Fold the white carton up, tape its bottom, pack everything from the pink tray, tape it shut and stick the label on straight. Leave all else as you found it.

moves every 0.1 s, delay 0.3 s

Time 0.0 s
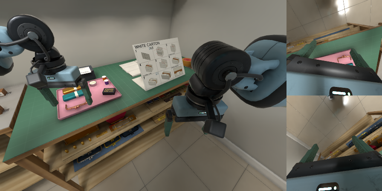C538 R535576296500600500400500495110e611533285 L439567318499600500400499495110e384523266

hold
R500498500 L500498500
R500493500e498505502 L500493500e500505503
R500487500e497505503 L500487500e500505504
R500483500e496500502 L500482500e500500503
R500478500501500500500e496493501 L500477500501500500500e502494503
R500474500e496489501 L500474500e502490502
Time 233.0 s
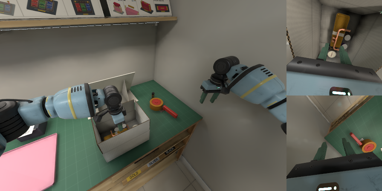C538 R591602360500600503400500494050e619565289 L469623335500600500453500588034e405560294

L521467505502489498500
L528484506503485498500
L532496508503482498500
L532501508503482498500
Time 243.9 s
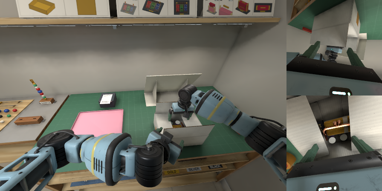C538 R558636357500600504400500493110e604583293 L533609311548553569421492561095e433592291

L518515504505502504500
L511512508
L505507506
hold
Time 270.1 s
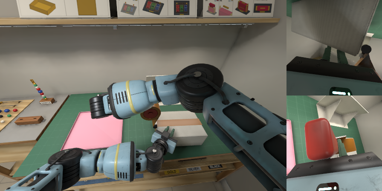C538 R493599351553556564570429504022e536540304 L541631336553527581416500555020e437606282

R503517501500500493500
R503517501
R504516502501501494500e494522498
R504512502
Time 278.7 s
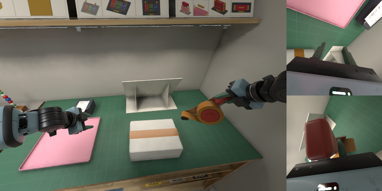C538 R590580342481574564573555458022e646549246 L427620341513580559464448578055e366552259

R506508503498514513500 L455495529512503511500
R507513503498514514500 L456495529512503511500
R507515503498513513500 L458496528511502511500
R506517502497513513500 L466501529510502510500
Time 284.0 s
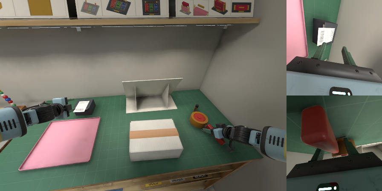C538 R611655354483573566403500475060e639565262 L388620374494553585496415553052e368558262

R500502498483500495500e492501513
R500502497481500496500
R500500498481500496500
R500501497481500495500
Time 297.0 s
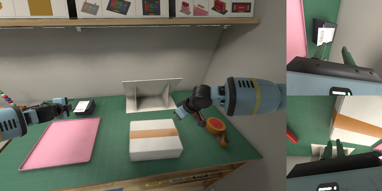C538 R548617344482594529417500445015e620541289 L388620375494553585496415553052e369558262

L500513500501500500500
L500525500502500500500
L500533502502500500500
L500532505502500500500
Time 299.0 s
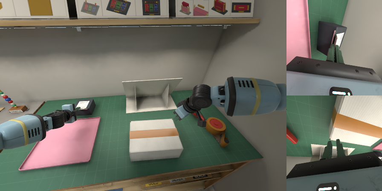C538 R548617344481594528416500445015e620541289 L388638382494550586497414550000e376572269

hold
R497499499 L500496501502500500500
R495499497 L500491501504500500500
R497499498 L500483501506500501500
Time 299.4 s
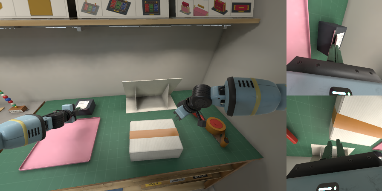C538 R548617344481594528416500445015e620541289 L388638382494550586497414550000e376572269

L500476498508500501500
L500463490511500501500
L503454481513501501500e480492472
L515457478511506500500
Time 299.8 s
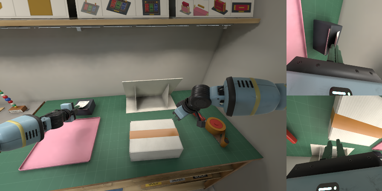C538 R546617343481594528416500445015e619541289 L388634382494546589497411545000e375573267

L529467480508511500500
L540483484505515500500
L546494489502518500500
L548500490501519500500
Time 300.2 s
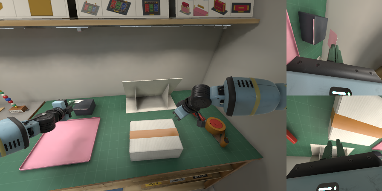C538 R547617343481594528416500445015e619541289 L392615374499529596500404529000e367570256

L548500490501519500500
L547500489500519500500
L547499489500520500500
L548500489500519500500
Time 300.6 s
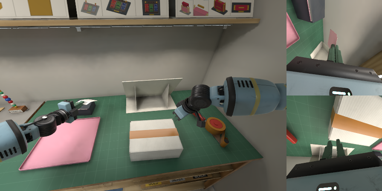C538 R546617343481594528416500445015e619541289 L412612369525526593507403525000e366571253

L548501488500519500500
L549500488500519500500
L549501487500519500500
L550501487500519499500
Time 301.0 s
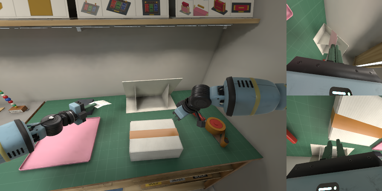C538 R546617343481594528416500445015e619541289 L431612364547526584513403522000e368574255

L551501486500519500500
L552501486500518500500
L552501486500518500500
L553503485500519500500
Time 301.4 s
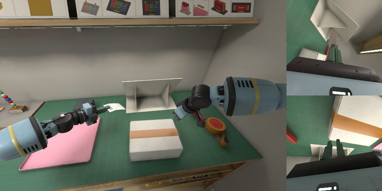C538 R547617343481594528416500445015e619541289 L456612358572526564519403517000e372578261

L553502484500519500500
L554503484499519500500
L553502484500518500500
L551502485500518500500
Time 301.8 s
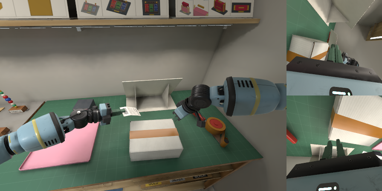C538 R547617343481594528416500445015e619541289 L479613351587526541523403511000e381581270

L547502486500517500500
L535502489500512500500
L522501493500507500500
L510500497500504500500
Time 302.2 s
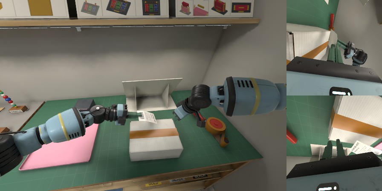C538 R546617343481594528416500445015e619541289 L502614344595526515525403504000e395584281

hold
hold
L499502499
L499505499500499500500
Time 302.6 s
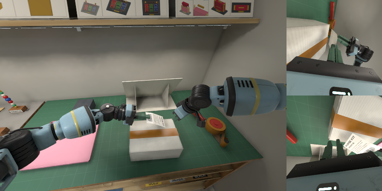C538 R546617343481594528416500445015e619541289 L511615342596526505526403501000e404585286

L499509498
L498512498
L497514498500499501500
L496514498500499503500
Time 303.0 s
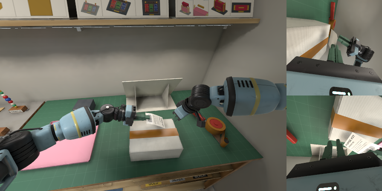C538 R546617343481594528416500445015e619541289 L510616341596526506526403502000e403586286

L494515499499500507500
L493515499499500510500
L494514500499500513500
L497513500499500514500
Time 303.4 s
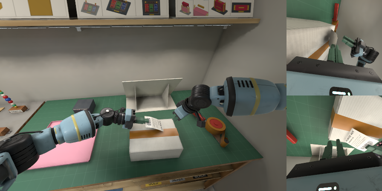C538 R547617343481594528416500445015e619541289 L509622340595529507529404502000e403588284

L499508500499500511500
L499506499499500507500
hold
hold
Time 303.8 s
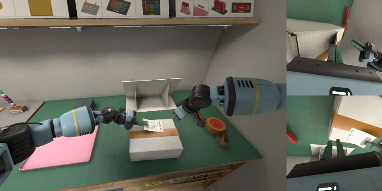C538 R547617343481594528416500445015e619541289 L507628340588546506546411503000e403580288

hold
R493503499
R484508499
R471514499
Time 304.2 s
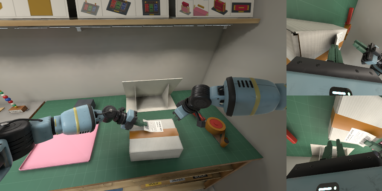C538 R547617343481594528416500445015e619541289 L506629340586550506550413504000e403577290

R461520499501500500500 L500500500500501500500
R460522499e467510522
R467522499e471509518
R482519499
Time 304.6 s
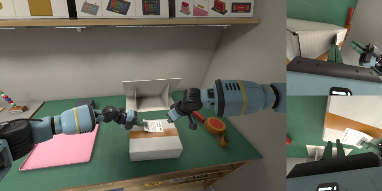C538 R537621343481594528416500445015e614542294 L506629340586550506550413504000e403577290

R495515499
R500509500
R500506500 L500500500500500500514
R500506500500499500500
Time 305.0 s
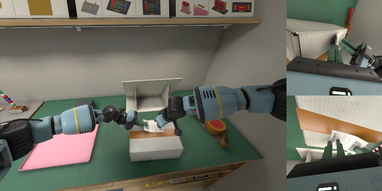C538 R526630342482594529416500445015e602547301 L506629340586550506550413504000e404576289

hold
hold
hold
hold
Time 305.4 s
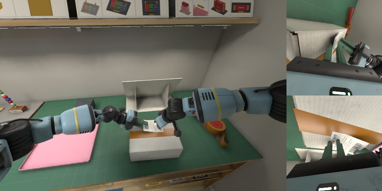C538 R525631343481594529417500444015e602548301 L506629340586550506550413504014e403577290

L499500501
L496499501
L493499500
L487498500
L482497499500500500506
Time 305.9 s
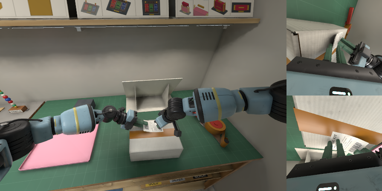C538 R525631343481594529417500444015e602548301 L506629340586550506550413504014e403577290

L477494497
L473489494500500500513
L469483491
L467479488500500500512
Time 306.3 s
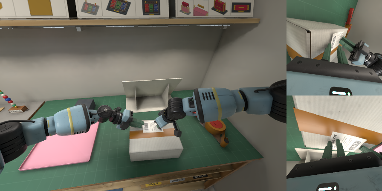C538 R525631342481594529417500444015e602548301 L500628339586550506550413504020e399576288

L467478487
L469480487500501500505
L477484491
L486490495
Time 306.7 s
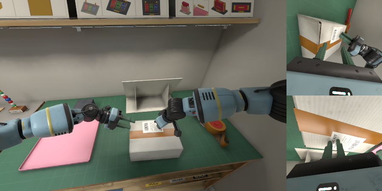C538 R525631342481594529417500444015e602548301 L486620335586550507550413504045e387571281

L493496498
L498499500
hold
hold
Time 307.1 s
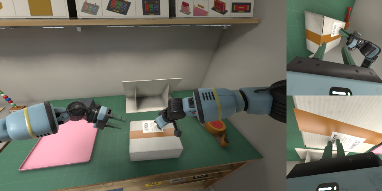C538 R525631343481594529417500444015e602548301 L477614331586550506550413503051e379567274

hold
hold
hold
L500501502
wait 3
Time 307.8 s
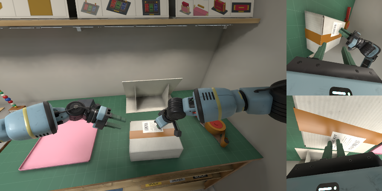C538 R525631342481594529417500444015e602548301 L477614331586550506550413503051e378566274

R499498500500500500512
R495491499500500500521
R481487499
R468488498e474493510
R468498498e471498511
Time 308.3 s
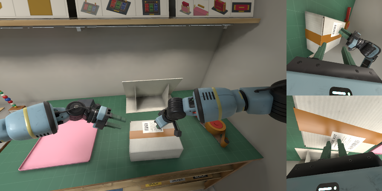C538 R525630342481594529417500444029e602548301 L477614331586550506550413503051e378567273

R474506499
R486513499
R496511500500500500500
R500510499
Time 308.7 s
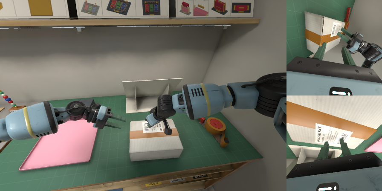C538 R513628342481594529417500444036e593546305 L477614331586550506550413503051e379566274

R500506500
R500497501
R500488501
R500472501
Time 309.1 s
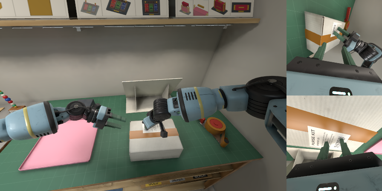C538 R510631341481594529417500444035e589549306 L477614331586550506550413503051e378567274

R500463499e505476497
R500468499
R500479500
R500491501
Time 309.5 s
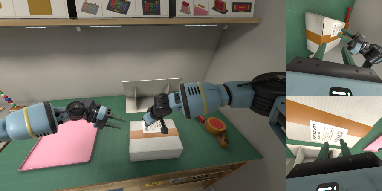C538 R510623341481594529417500444036e590546305 L477614331586550506550413503051e378567273

R501498500
L500500500
R500500500
R499500500500500500525 L500499500
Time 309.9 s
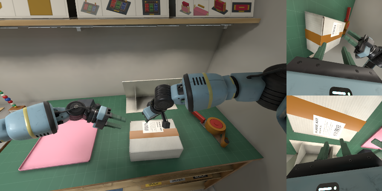C538 R510615341481594529417500444036e592540305 L477614331586550506550413503051e378566274

R497500498501499501500 L500493500
R494500495503498503540 L500483500
R489499491506496505540 L500468500
R484498487508494507536 L500456499
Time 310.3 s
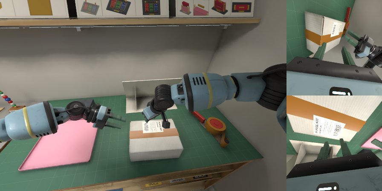C538 R510615341481594529417500444042e592540305 L477613331586550506550413503051e378566274

R482497485509493508500 L500451499
R481496484509492508500 L500454499
R481496485510492508500e502507499 L500465500
R483497486509494508500e501509500 L500477501
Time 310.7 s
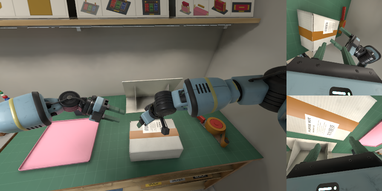C538 R506614337472590535420499440093e593541304 L477600331586550506550413503051e377560273

R487498489507495506500 L500489500
R492499493504497503500
R496497497502499502500
hold
